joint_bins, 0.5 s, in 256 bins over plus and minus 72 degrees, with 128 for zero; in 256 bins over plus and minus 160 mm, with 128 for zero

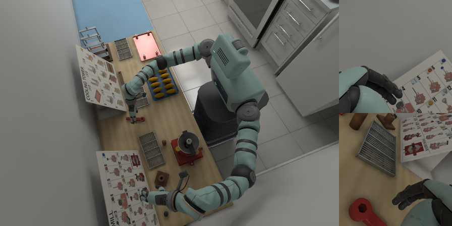R joints 81 34 -41 66 104 -84 -3, 660 -60 42, 0 0 -100, 42 91 0, 59, tips 13 5 104, 18 76 105, 3 78 105. L joints 93 77 -33 63 121 -89 36, 658 383 340, 20 -37 -91, -97 8 -24, 32, tips 13 -17 104, 18 -61 105, 4 -62 106. Torso joints 148. Base. Camera 569 398 1047, -11 -37 -92, -94 34 -3

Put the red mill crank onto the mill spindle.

125 125 128 123 125 132 121 123 128 132 128 128 120 128 128 122 128 128 128 128 128 128 128 128 103 128 128 128 128 128 128 128 128 128 128 128 128 128
